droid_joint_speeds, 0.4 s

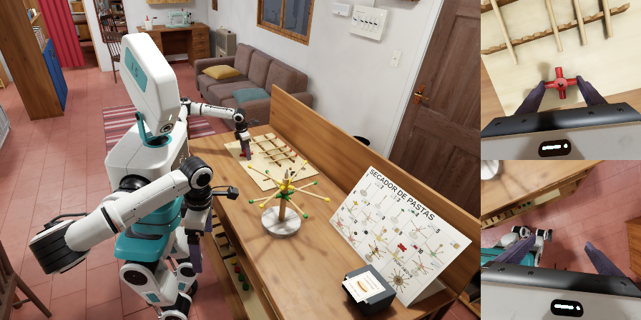R joints 0 116 31 122 -51 99 -137, 295 -327 290, 0 0 -100, 0 -100 0, 128. L joints 115 104 -121 105 77 -76 28, 341 574 24, 16 8 -98, 42 -91 -1, 80. Torso joints 379. Base. Camera 449 -853 949, -8 82 -56, 99 11 1

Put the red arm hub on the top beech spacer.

[0.00, 0.00, 0.00, -0.01, 0.00, 0.00, -0.01, 0.00, 0.12, -0.04, 0.20, 0.15, 0.06, -0.34, 0.09, 0.45, -0.003, 0.000, 0.000, 0.000]
